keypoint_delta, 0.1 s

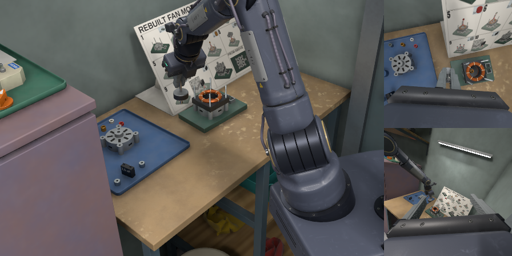R 430 368 1162, -94 7 32, 27 -39 88, 110. L -72 698 1221, -21 90 38, 88 1 47, 8. Base. Camera 857, -3 58 82, 100 5 0

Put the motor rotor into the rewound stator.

R500500500500500500500500500 L540489532505500500516500510 B500500500
